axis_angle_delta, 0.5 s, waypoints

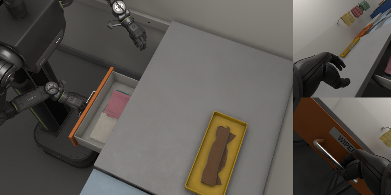R 214 -31 732, 34 3 -94, 94 8 34, 0, tips 13 36 103, 20 42 104, 5 38 102, -8 36 47, -19 35 42. L 388 286 969, 40 -19 -90, -81 38 -44, 30, tips 13 -18 104, 20 -61 105, 5 -61 105, -8 -34 55, -18 -32 50. Base. Camera 806 -530 2172, -20 42 -88, 91 42 -1

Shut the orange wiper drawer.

right position: 6.7 0.0 0.2; rotation: 0.16 -0.99 0.00 3.3; thumb: 0.5 3.4 -2.3; index: -0.6 -1.8 -1.0; middle: -0.1 -1.2 -0.9; ring: 0.0 -0.1 0.1; little: 0.0 0.0 0.0
left position: 0.0 0.0 0.0; thumb: 0.0 0.0 0.0; middle: 0.0 0.0 0.0; ring: 0.0 0.0 0.0; little: 0.0 0.0 0.0
base: 0.0 0.0 0.0
